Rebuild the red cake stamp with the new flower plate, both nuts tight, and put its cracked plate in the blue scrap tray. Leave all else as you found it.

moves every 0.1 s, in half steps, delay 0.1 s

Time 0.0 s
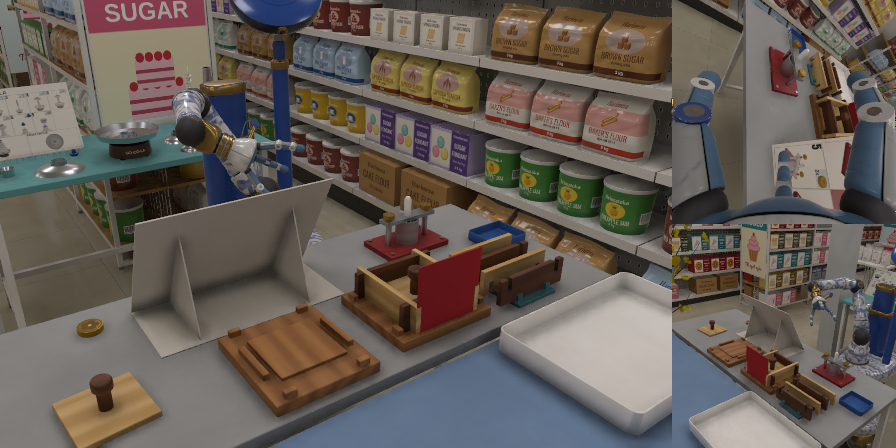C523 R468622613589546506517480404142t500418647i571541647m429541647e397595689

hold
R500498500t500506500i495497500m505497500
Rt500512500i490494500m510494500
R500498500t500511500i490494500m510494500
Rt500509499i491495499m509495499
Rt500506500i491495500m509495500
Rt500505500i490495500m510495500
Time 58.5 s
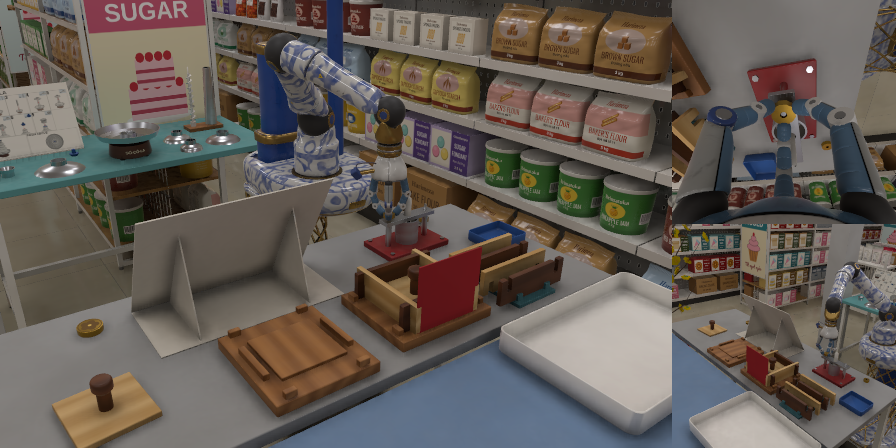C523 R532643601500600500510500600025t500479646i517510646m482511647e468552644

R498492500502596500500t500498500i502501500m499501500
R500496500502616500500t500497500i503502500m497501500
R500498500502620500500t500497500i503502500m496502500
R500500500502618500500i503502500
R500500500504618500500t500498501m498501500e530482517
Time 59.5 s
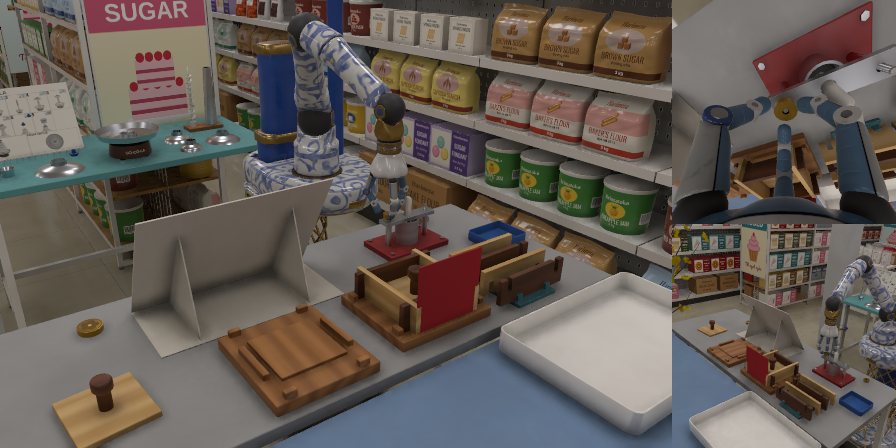C523 R532641601500600500585500447035t500474647i522513646m478513647e483540655

R500500500502618500500
R500500500502618500500
R500500500502620500500
R500500500502618502500e520494511
R500500500502618502500
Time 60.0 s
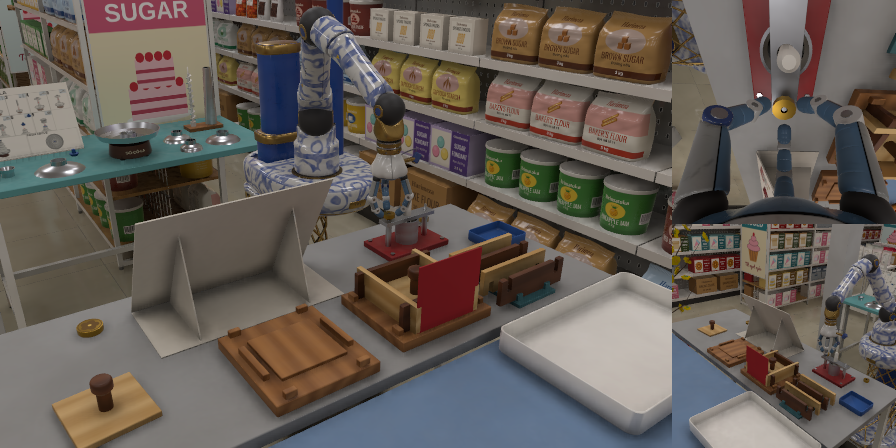C523 R532641601501600500488500401035t500474647i522513646m478513647e491538659

R498500500502618500500
R500500500500618500500
R500500500502620500500
R500500500502618500500
R500502500502618502500e518498508
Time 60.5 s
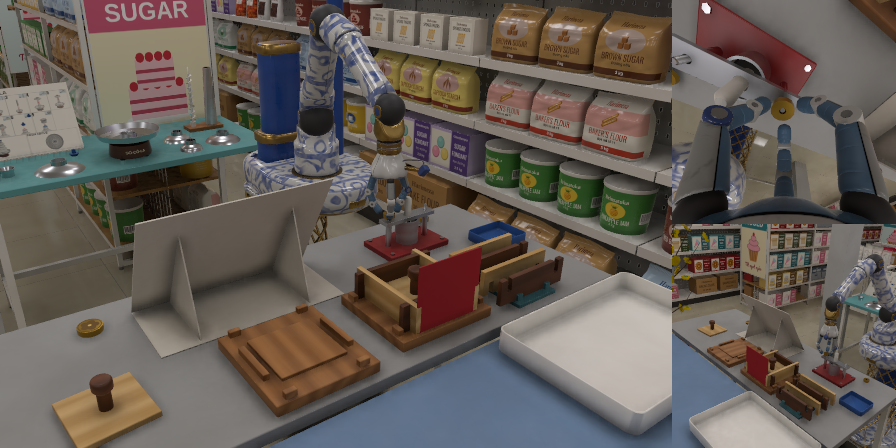C523 R531642601501600500405501468035t500474647i522513646m478513647e497537662

R500504502502618502500t500504500i498499501m503498500
R502508500502618500500t500506500i496498501m504497500
R502508502500610500500t500506500i496498500m504497500
R502504502500568502500t500506500i495497500m505497500
R500500500500524502500t500501499i495497499m500500499
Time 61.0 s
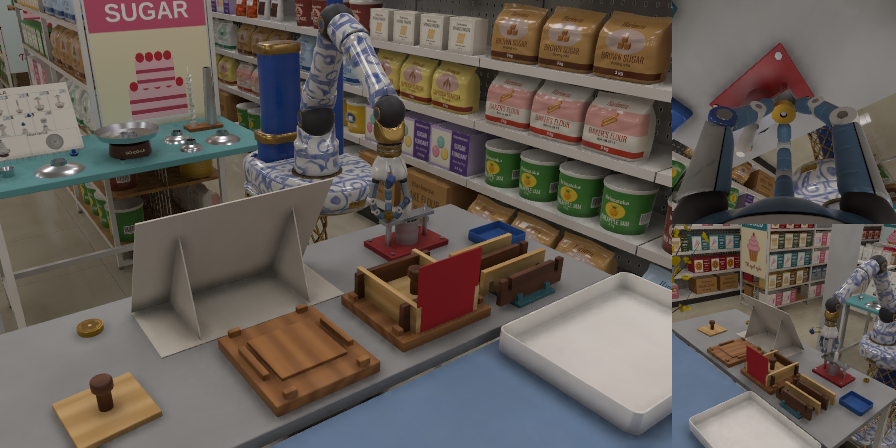C523 R532643602500600500426500567026t500479648i519511647m482510647e502537664

Rt500504498i497498498m503498498
Rt500508497i492495496m508495496
R500500500500498500500t500511496i490494495m511494495
R498500500500494500500
R498500500500484500500t500511495i489493494m511494495
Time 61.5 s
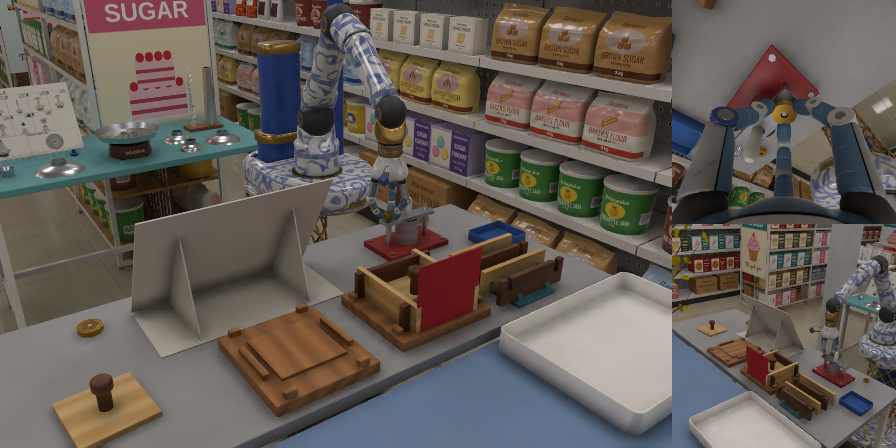C523 R532643601500600500426500568024t500480647i517510647m483510646e502537664

R498500500500444500500t500512495i488493494m513493494
R498498500498404500500t500513494i487491493m514493493e476500489
R498498500498386500500
R498498500498382498500m515494493
R498498500500378498500
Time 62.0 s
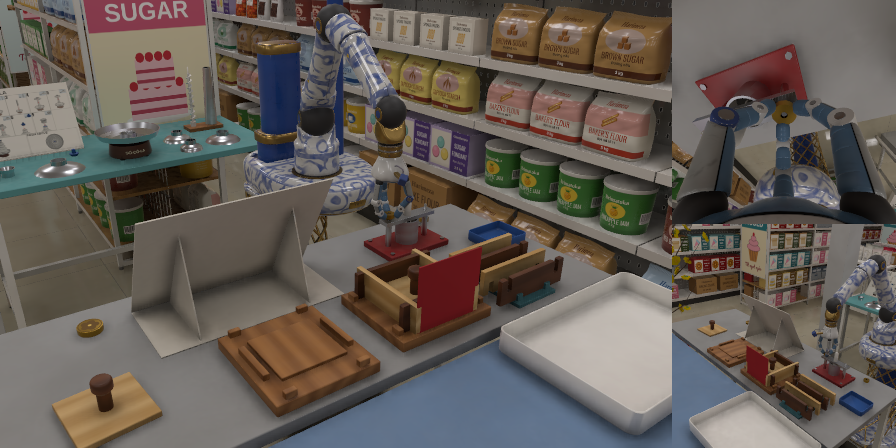C523 R532643601500600500400500502023t500481647i516511646m482509646e497537662

R498498500498380500500
R500498500498382500500
R500498500498380500500
R500498500498380500500e470506485
R500498500498382498500
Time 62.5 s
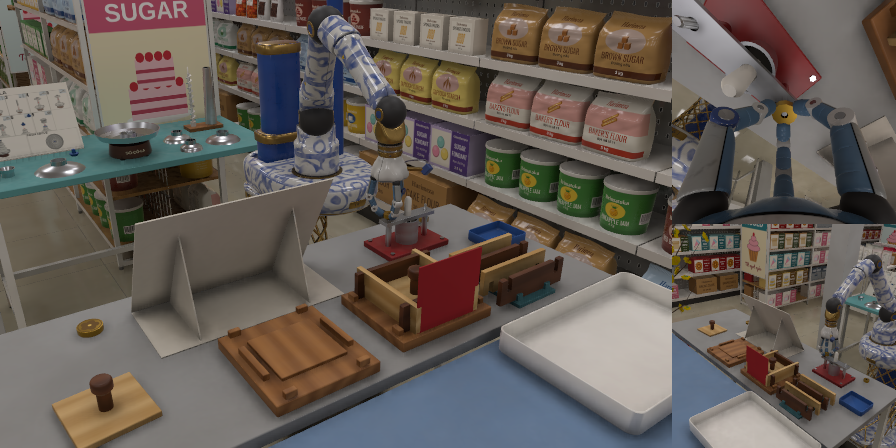C523 R532643602500600500455500411023t500481647i517511646m483509646e491538659

R500498500500382498500
R500496500498380500500
R500496500498382500500t500512495i487489493m515494494
R500498500498382500500
R500496500498382498500e466514481
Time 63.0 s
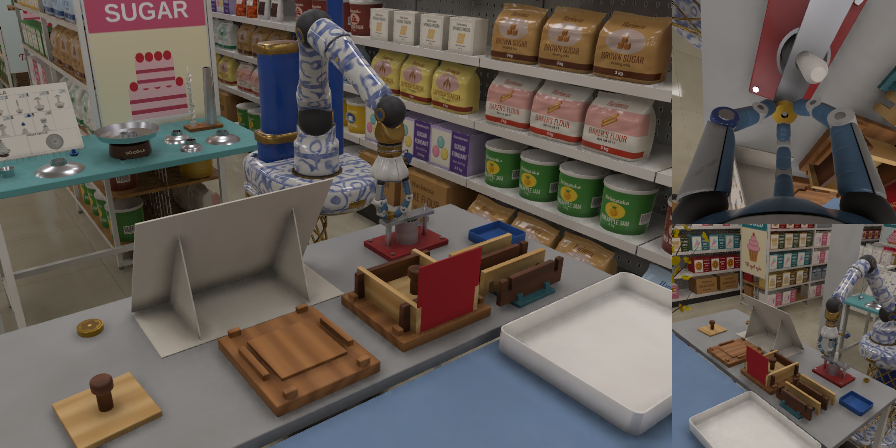C523 R532643601500600500569500428023t500481647i517510647m483509646e485540655

R502496500500380498500
R502498500498380500500
R502498502498382500500
R500496502498380500500e465522479
R500496502498382500500
